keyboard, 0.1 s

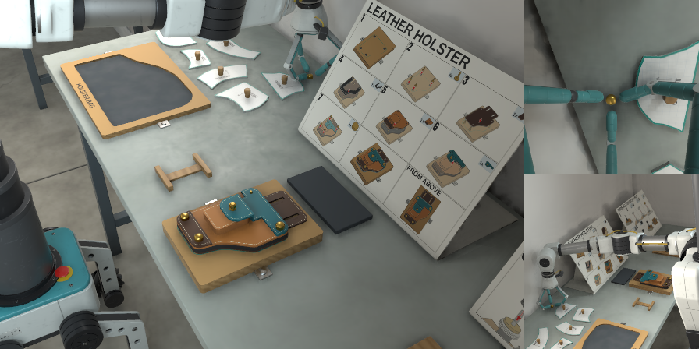R 117 716 1202, 6 100 3, -98 6 21, 25, tips 0 -19 167, 16 9 167, -16 10 167. Base. Camera 704, 0 64 76, 100 0 0

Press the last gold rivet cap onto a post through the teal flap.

> f1 x1
